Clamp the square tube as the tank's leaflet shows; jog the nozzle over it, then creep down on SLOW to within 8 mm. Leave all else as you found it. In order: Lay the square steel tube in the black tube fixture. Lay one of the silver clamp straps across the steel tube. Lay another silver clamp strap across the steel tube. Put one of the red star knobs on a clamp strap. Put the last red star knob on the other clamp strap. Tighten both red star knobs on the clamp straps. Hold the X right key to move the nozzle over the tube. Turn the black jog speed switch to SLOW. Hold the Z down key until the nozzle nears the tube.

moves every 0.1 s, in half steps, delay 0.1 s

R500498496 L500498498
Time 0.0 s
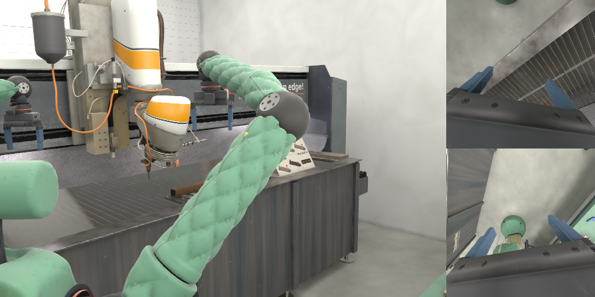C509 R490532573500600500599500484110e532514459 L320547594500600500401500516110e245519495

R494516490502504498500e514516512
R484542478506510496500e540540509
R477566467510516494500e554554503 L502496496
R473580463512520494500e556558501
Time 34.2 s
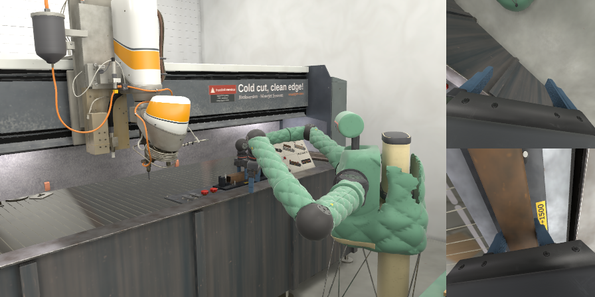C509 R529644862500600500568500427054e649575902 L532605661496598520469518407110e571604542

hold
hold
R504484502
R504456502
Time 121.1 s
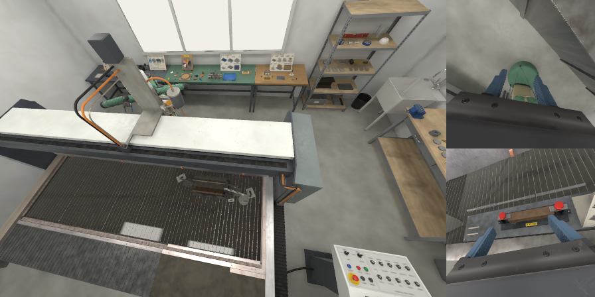C560 R095905675505565424400508501110e000901724 L203926734500600500406499467057e302907804

R559452545482474509500e528462492
R556454545484478510500
R540466533488486506500
R519484515
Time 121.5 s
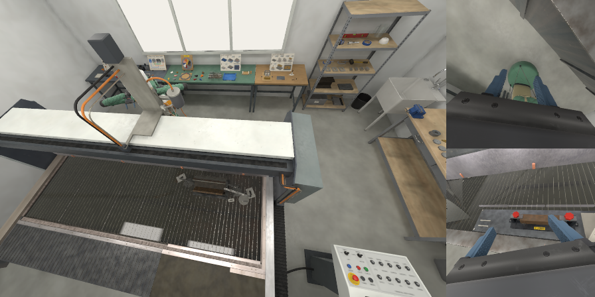C560 R107895685514555418401500483110e000893722 L203926734500600500406499467057e302907804

R502496504
L499496502
hold
hold
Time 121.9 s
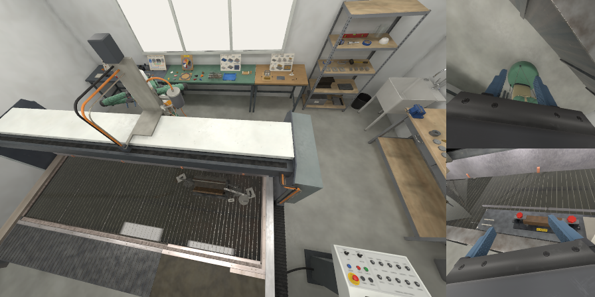C560 R108895685516554417402500482110e000892722 L203926734500600500406499467057e302907804

hold
R499498504
hold
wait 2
B500501500
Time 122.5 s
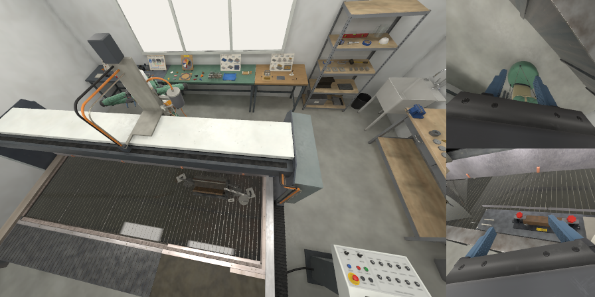C560 R108895685516554417402500482110e000893722 L203926734500600500406499467057e302907804

B500504498
B501509496
B502514494
B503519492
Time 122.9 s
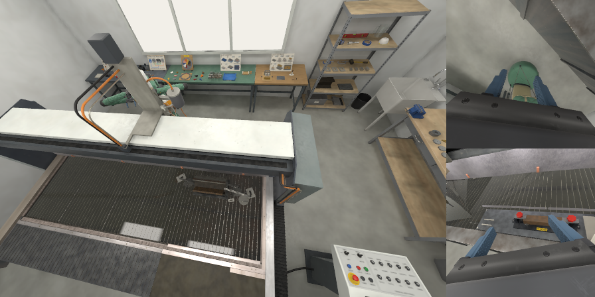C560 R109895686515554417402500483110e000892725 L205926734500600500405500468057e305907803

B503524491
B503528489
B504533486
B505537484
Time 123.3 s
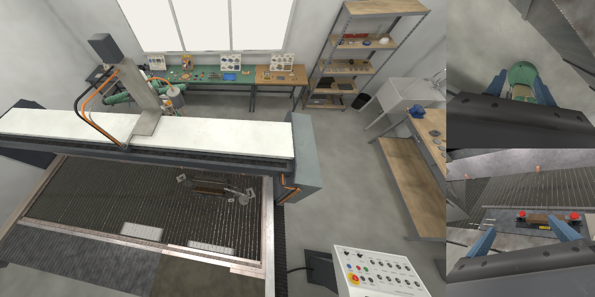C560 R116895689512554417401500486110e000892732 L213926734500600500404500471057e315907799

B506540483
B507545482
B507549480
B507552479
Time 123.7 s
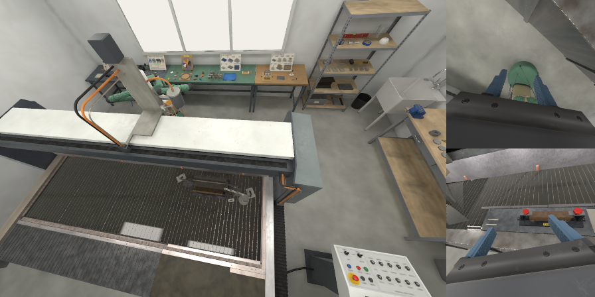C560 R126895693507554416400500492110e001892743 L226926732500600500403500477057e332907791

B507555477
B508559475
B509561475
B509563475
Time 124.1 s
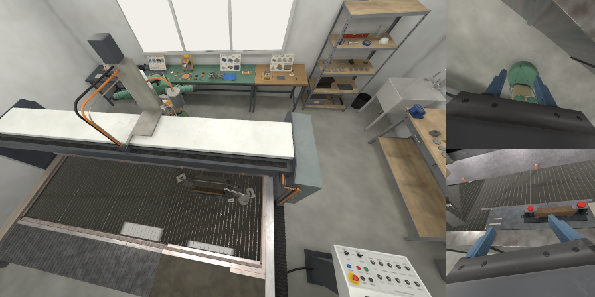C560 R140895698501554416400500499110e018893757 L243926729500600500401499484057e352907781

R500498500 B510566473
B510566472
B510568472
B510570471
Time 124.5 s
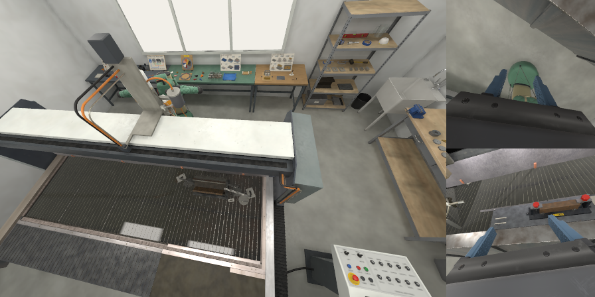C560 R157895702494554416400500508110e041893771 L262926724500600500400499493057e375907766

B510571471
B510570471
B511573470
B511572470
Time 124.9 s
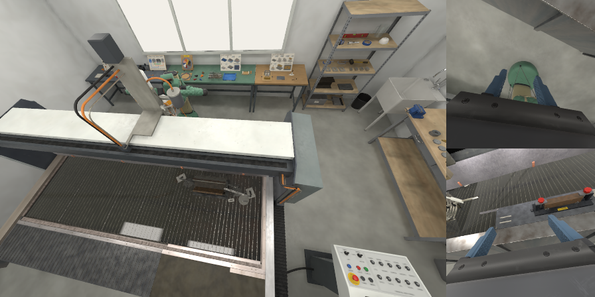C560 R175895705486554417401500516110e065893784 L281926717499600500400499501057e398907749

B510572470
B510569472
B510569472
B510566473
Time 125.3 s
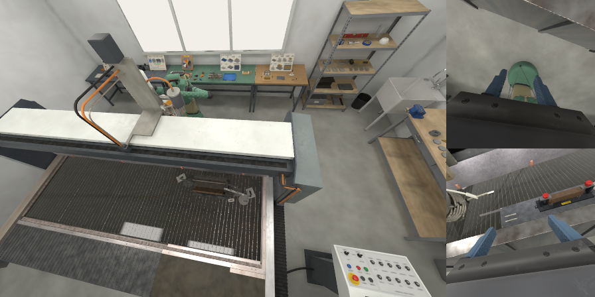C560 R193895706479554418403500525110e091893795 L301926709499600500401499510057e419907730

B510564473
B509564473
B508561475
B508558476
